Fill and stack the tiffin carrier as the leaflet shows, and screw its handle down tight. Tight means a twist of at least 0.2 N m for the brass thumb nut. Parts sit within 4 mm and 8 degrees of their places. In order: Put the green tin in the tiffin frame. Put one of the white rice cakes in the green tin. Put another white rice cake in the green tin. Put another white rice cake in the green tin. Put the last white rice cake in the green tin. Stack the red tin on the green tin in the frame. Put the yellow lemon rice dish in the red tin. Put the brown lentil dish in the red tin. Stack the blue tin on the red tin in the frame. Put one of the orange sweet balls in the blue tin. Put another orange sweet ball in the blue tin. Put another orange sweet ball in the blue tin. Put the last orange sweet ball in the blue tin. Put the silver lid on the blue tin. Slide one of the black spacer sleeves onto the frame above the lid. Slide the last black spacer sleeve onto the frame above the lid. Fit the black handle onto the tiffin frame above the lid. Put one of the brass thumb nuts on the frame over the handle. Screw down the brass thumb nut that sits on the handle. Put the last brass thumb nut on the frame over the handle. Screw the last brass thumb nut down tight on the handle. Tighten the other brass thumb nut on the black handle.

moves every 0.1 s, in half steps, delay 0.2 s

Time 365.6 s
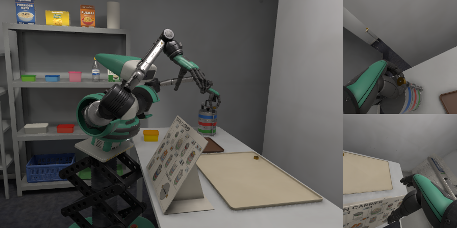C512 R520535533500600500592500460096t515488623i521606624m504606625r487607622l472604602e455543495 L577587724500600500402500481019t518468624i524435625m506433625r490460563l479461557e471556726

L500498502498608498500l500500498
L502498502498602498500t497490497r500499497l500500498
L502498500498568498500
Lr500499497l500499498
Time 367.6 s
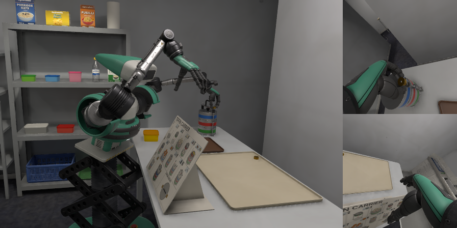C512 R521536532500600500592500460096t515488623i521606624m504606625r487607622l472604602e455543495 L578587724501600499426500433024t515472625i524434626m507432626r490460564l479461558e474554725

L494500503498598502500t500496499i499504499m500503499e445502509
L494498503498612500500t500491497i499507498m500506498r500499498l500500498
L498500502500612500500t500488496i499509497m500507498r500500497l501500497
L500500502500610498500i499510497r500500497
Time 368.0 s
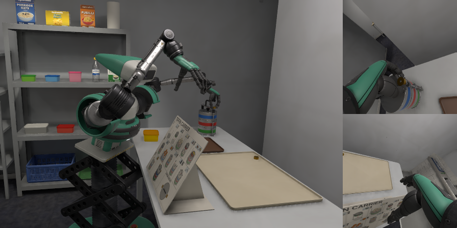C512 R521535532500600500592500460096t515488623i521606624m504606625r487607622l472604602e455543495 L578587723500600499408500460021t516469625i524434626m506432625r490460566l479461559e472554726

L500498502498612498500t500494498i499505499m500503499r500500499l500500499
L500496502498616500500t500499500i499500500m500499500r500500502l500500501
L502496500498584498500t500501500i500498500m500498500r500500502
L502498498498494498500t500501500i500498500m500498500l500500502
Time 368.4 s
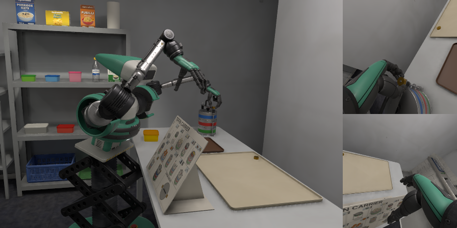C512 R521536532500600500592500460096t515488623i521606624m504606625r487607622l472604602e455543495 L578587724500600500408500539020t516469624i524435626m506434625r490460563l479461557e474560726

L498498498500418500500t499501500i500497500m500497500e443482510
L495498497500390500500m500499500
L499498496500388498500m500501500
L502498498500390500500t500502500r500500501
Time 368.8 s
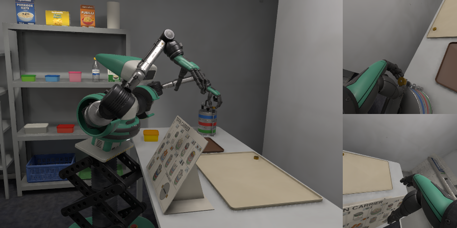C512 R521536533500600500592500460096t515488623i521606624m504606625r487607622l472604602e455543495 L577587724500600500403500525026t516472624i524432626m506431625r490460565l479461559e475561726

L502500498500392500500t499498500i500504500l500500501
L502500500500388500500t499495500i500506500m500499501e545492492
L502500500502394500500i500506500
L500502500502468500500t500500499i500503499m501500500
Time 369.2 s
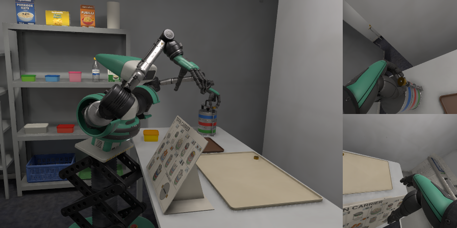C512 R521535532500600500592500460096t515488623i521606624m504606625r487607622l472604602e455543495 L578587723500600499421499439023t515471625i524434626m506432625r490460566l479461560e474553725

L498502502500558500500t501495498i499504498m500503499l500500499
L495498505500604500500t502490497i499505498m500505498r500500497l501500497
L495498505500610500500t500486496i499506498m500506498
L499498504500610500500t499488497r500500497l501499497
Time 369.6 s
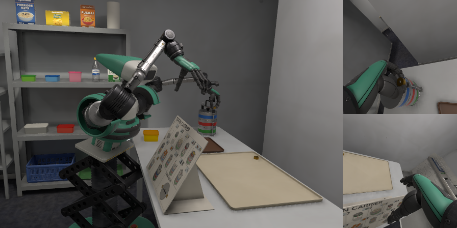C512 R521536532500600500592500460096t515488623i521606624m504606625r487607622l472604602e455543495 L578587723500600499416500446021t516470624i524436625m506432625r490460566l478461559e475553725

L501498504498610500500t498489497r500500497l501500497
L501498504498614498500t499495498i499503499m500502499r500500499l500500499
L501496504498618498500t500499500i500499500m500499500r500500502l500500502
L503496504498568498500t500501500r500500502l500500502
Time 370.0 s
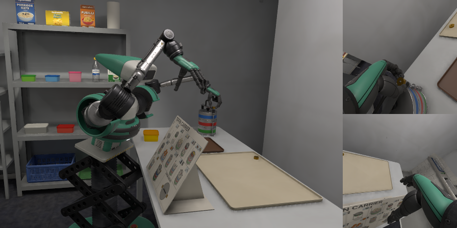C512 R521536532500600500592500460096t515488623i521606624m504606625r487607622l472604602e455543495 L577587724499600500402499522019t517469624i524436625m507433625r491460561l479461555e472558726

L502496500500476498500t499501500i500499500m500498500e482498503
L498496500500410500500i500498500m500499500
L496496499500390498500m500501500
L499498496500390498500
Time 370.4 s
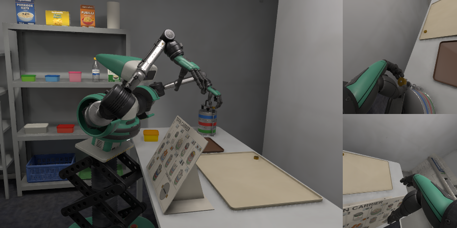C512 R521536533500600500592500460096t515488623i521606624m504606625r487607622l472604602e455543495 L578587724500600500408500540024t518471624i524434625m507431625r491460563l479461557e479562726

L501500496500392498500e489464494
L502500498500390500500t498498500i499500500m500499500r499500503l500500503
L502500500500386500500t498497500
L502502500500404500500t499501500m499500500e561508492
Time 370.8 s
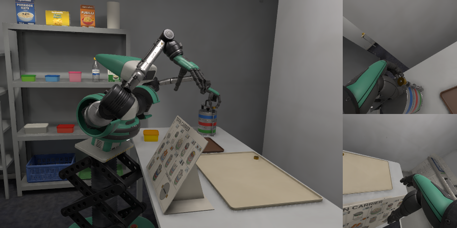C512 R521535532500600500592500460096t515488623i521606624m504606625r487607622l472604602e455543495 L577587724500600499407500462024t517471624i524433625m507432625r491460563l479461557e470553726

L500502500500486500500t501496499i500503500m499503500r500500499l500500499
L498502502500570502500t501491497i500505499m500505499r500500497l500500497
L494498503498608500500t501488496i499506498m500506498l501500497
L497498505498612500500t500489497r500500497l501499497
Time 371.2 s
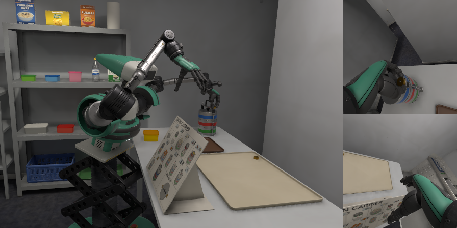C512 R521536532500600500592500460096t515488623i521606624m504606625r487607622l472604602e455543495 L578588723500600500426500433022t516470624i524434625m506432625r490460565l479461559e477552724

L501498504498610498500i499506499m500506498r500500497
L500498502498610498500t498491498l500500498
L500498502498608498500t498490497r500500497l500500498
L500498502498606498500l500500498
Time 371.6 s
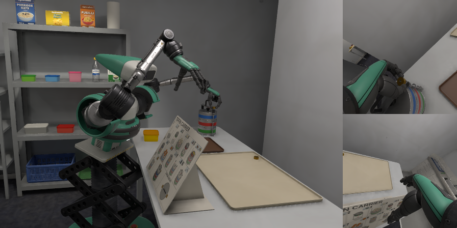C512 R521536532500600500592500460096t515488623i521606624m504606625r487607622l472604602e455543495 L578587724500600500401500516020t517469624i523435625m506433625r490460561l479460555e472558726

L502498502498576498500
L502498500498534498500r500499498l500499498
hold
hold
